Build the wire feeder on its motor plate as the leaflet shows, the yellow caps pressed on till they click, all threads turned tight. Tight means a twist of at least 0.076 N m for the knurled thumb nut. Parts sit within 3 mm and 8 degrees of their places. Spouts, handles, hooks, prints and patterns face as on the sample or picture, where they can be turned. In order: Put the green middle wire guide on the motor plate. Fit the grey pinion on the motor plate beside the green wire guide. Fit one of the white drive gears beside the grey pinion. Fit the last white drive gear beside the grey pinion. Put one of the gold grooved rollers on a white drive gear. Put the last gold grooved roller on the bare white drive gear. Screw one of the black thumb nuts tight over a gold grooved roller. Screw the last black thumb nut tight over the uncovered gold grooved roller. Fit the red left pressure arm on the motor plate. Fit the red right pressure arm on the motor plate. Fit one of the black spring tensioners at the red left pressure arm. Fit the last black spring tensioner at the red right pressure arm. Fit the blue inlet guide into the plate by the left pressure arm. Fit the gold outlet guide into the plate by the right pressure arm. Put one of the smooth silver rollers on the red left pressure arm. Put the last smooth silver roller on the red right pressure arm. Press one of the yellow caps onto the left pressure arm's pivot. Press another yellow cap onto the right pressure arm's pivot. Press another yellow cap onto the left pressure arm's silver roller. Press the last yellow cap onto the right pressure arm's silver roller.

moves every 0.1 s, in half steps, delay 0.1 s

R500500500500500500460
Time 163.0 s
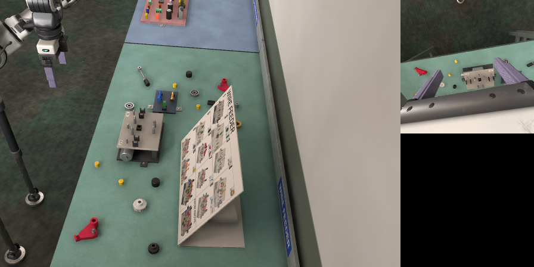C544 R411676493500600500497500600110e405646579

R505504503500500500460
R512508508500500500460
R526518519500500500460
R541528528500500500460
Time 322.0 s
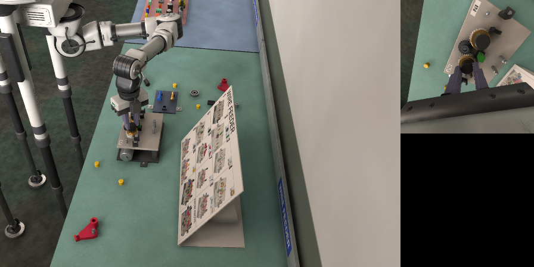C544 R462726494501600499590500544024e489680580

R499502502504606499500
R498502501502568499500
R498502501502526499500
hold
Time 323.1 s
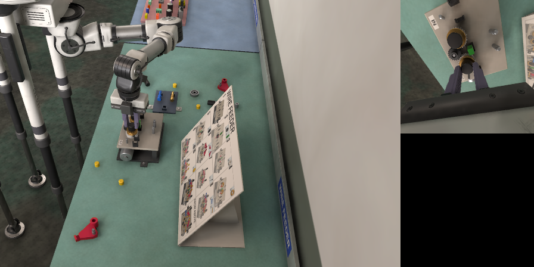C544 R462726494500600499599500484024e489683579

R498502501501446498500
R498502501500410500500
R498502501498390501500
R501500502499386498500
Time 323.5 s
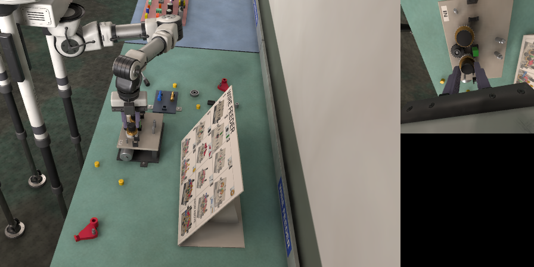C544 R462726494500600500598500520030e489680579

R501498502499386498500
R500498500498386501500
R500500500498388501500
R500500500498388501500
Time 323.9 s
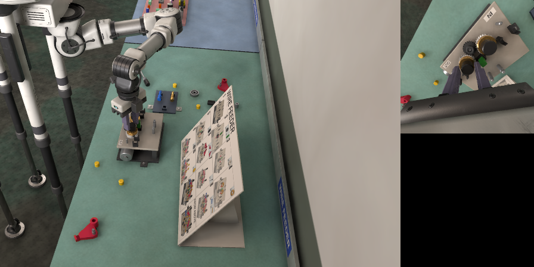C544 R462726494501600500551500586030e488674580

R500500500498386501500
R500500500498386501500
R500500500500386500500
R500500500500386500500
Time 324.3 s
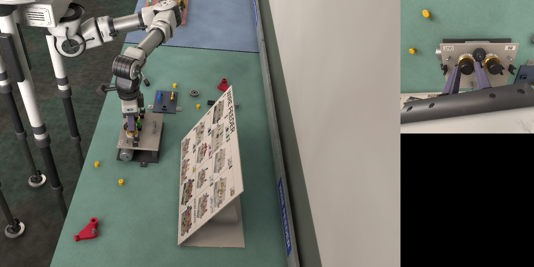C544 R462726494501600500471501596030e487668581

R500498500498388501500
R500498500498388501500e490472503
R500500500498386501500e492478500
R500500500498386501500e500502500
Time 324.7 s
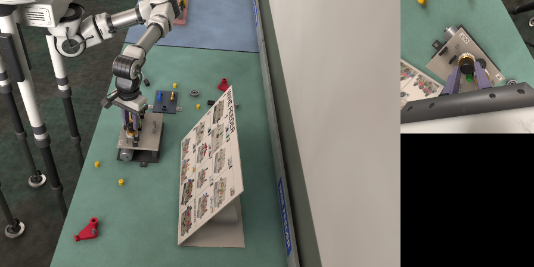C544 R462726494500600500410500543030e485661581

R500500500498386501500
R500500500500386500500e502502499
R500500500499386498500e502504499
R499500498498388499500
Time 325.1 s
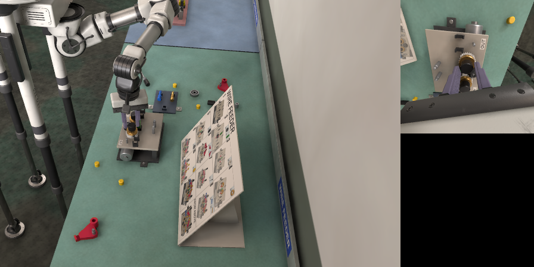C544 R462726494500600500407500462030e484659581

R500500500498388501500e500502500
R500498500498386501500e501506498
R500500500500386500500e499496496
R500500500500386500500e500498500
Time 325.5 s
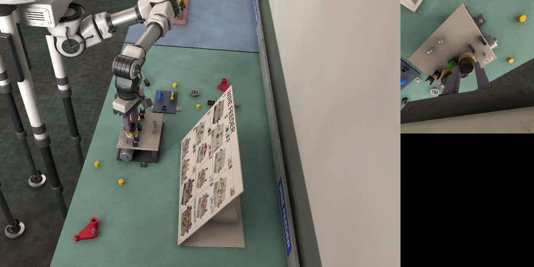C544 R462726494501600500465500406030e484660581

R500500500498388501500e498496501
R500500500498388501500e496490501
R500500500500386500500e501498502
R500500500500394500500e499498498
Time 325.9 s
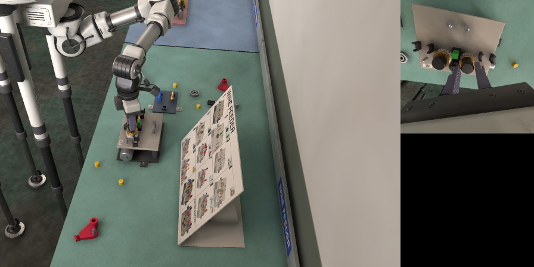C544 R462726494500600500546500411030e484658581

R500500500500432500500
hold
R500500500500496500500
hold
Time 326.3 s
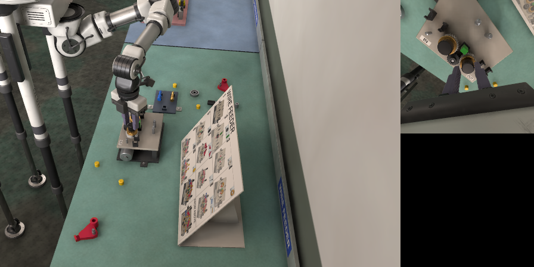C544 R462726494501600500583500445030e484657581

R500500500500502500491
R500500500500506500500
R500500500500516500500
R499500502500552500494
R499500502500590500500
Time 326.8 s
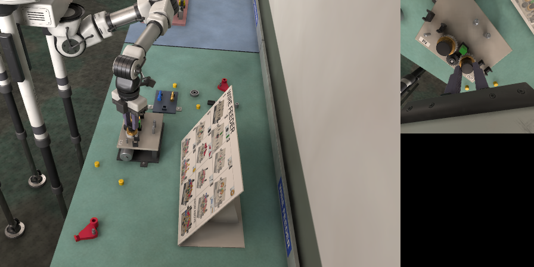C544 R462726494501600500578499437024e484659581

R499500502502610499500e512538499
R499500502502614499500
R499500502502614499500
R499500502502614499500
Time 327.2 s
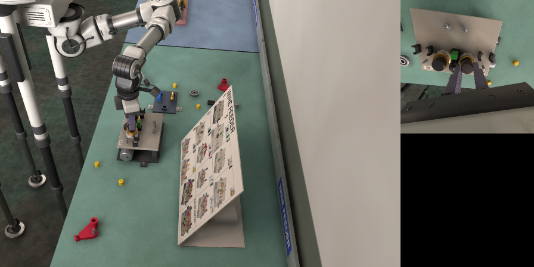C544 R462726494501600499521499402024e486665581

R499500502502616499500e509536493
R498500501504616499500
R498500501504614499500
R498500501504614499500
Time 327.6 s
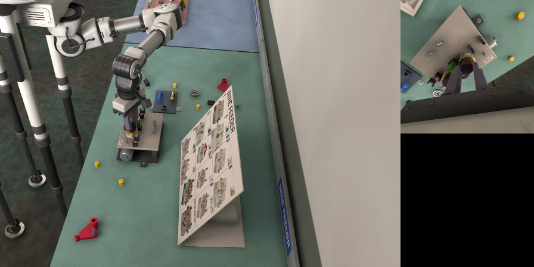C544 R462726494501600499442500419024e488672581

R498502501502616499500e506534490
R498502501502616499500
R498502501502614499500
R498502501502614499500
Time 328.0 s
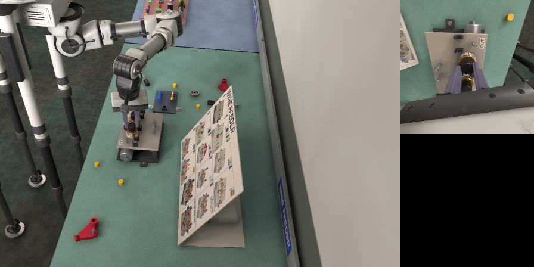C544 R462726494500600499401500488024e489678580

R496502501502616499500e499496498
R496502501502612499500e498484499
R500500500500496500500e500500500
Re502512499
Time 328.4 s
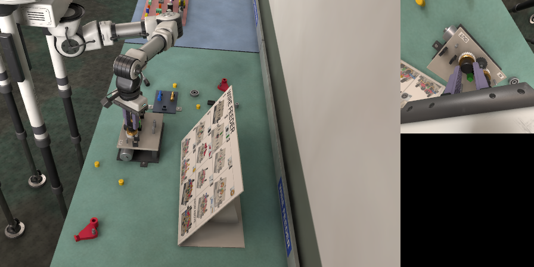C544 R462726494501600500422501563025e489678580

hold
hold
hold
R498500499500512500500
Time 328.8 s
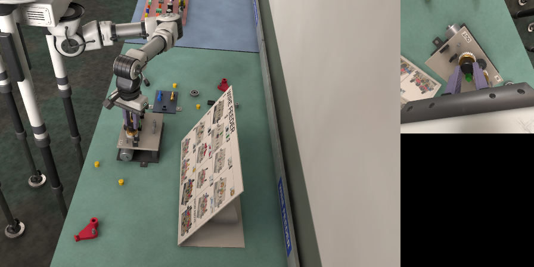C544 R462726494501600500411501546024e489680579

R499500498500526500500
R499500498499532502500
R498500499500534500500
R498500499500534500500
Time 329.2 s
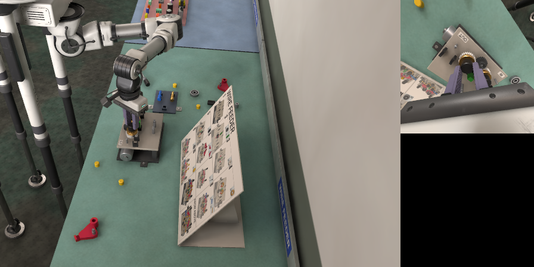C544 R462726494500600500420501560024e489680579

R498500499501532502500
R498500501501522502500
R498500501500512500500
hold
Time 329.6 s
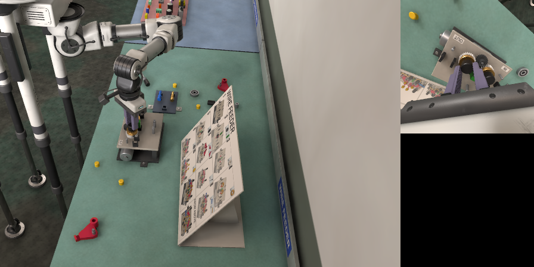C544 R462726494500600500432500573024e489681579

hold
R498500501500504500510
R498500501500504500506
hold
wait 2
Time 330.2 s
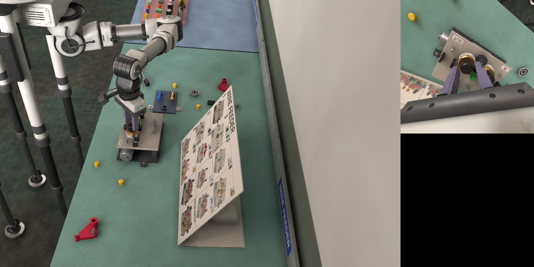C544 R462726494500600500433500574032e489681579

hold
R502494499
R500482500e499482502
R498474492e496460495
R495474476500498500500e497450480
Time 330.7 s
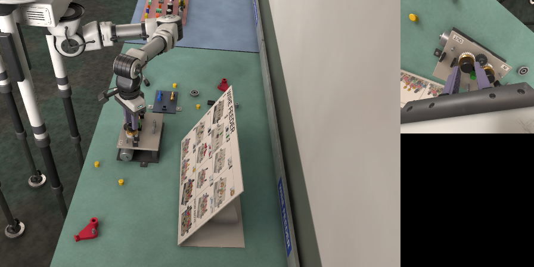C544 R462724494500600500433500574030e489680579

R489480451500496500506e501464452
R484488428500496500500
R479498408500496500500
R476504399500494500500
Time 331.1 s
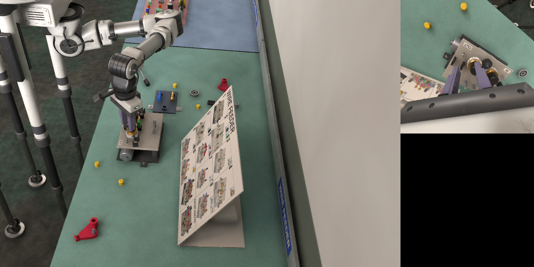C544 R460720485500600500432500573036e489672569

R475508395498492501500
R476512392498492499500
R476518392499492498500
R475522395500492500500
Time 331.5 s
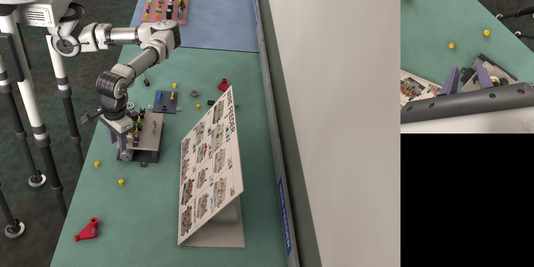C544 R455722463500600500428500569036e487671547

R475524397498494501500
R477526396498494501500
R477528396499492498500
R477528394499492498500
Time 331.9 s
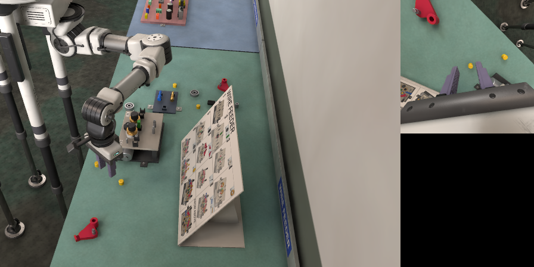C544 R449727438500600501424499565036e477673520

R477526403498494499500
R480524414498494501500
R486520433
R492514455
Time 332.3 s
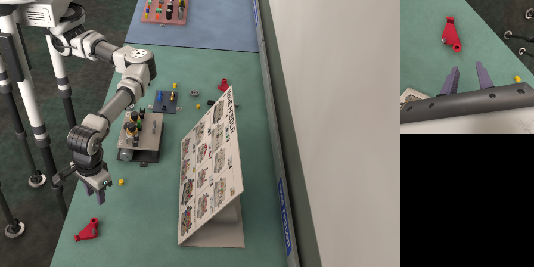C544 R445732418500600501421500561036e466677504

R497508476
hold
hold
hold
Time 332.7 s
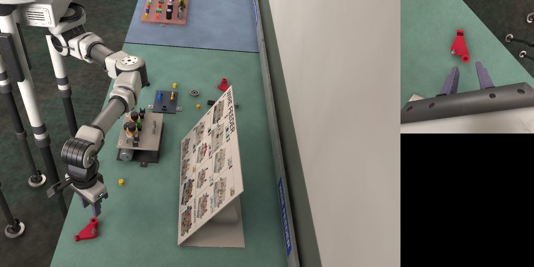C544 R444734414500600500421500561036e464677501

R502512499499498498500
R501524498
R503538497498498501500
R503544497498498501500
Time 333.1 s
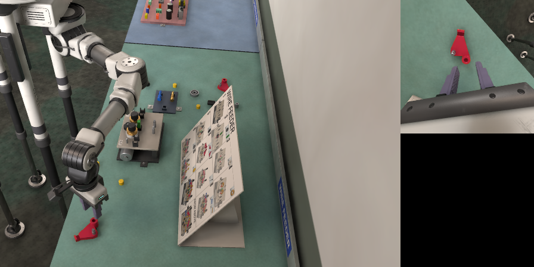C544 R444738413501600500420501560036e464680501

R504544499500498500500
R500538500500498500500
R500528500
R500518500
